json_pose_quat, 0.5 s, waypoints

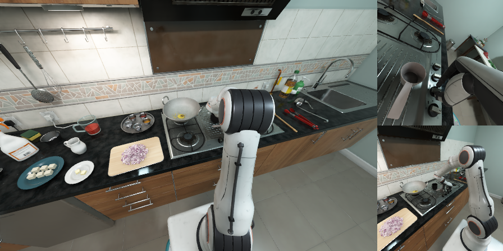R 521 -307 44, -1 0 -100, -34 -94 0, 4, tips 16 46 176, 23 79 177, 9 64 90, -15 61 80, -31 59 73. Base. Head -16 42. Camera 22 132 679, 71 -21 -67, -28 -96 0
{"arm": {"position": [0.521, -0.307, 0.044], "rotation": [0.001, 0.985, -0.170, -0.005], "gripper": 0.004, "thumb": [0.016, 0.046, 0.176], "index": [0.023, 0.079, 0.177], "middle": [0.009, 0.064, 0.090], "ring": [-0.015, 0.061, 0.080], "little": [-0.031, 0.059, 0.073]}, "base": [0.000, 0.000, 0.000], "head": [-0.283, 0.731]}

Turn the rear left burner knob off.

{"arm": {"position": [0.521, -0.307, 0.049], "rotation": [0.001, 0.985, -0.171, -0.005], "gripper": 0.014, "thumb": [0.021, 0.039, 0.177], "index": [0.021, 0.093, 0.178], "middle": [0.009, 0.061, 0.102], "ring": [-0.014, 0.057, 0.092], "little": [-0.030, 0.056, 0.084]}}
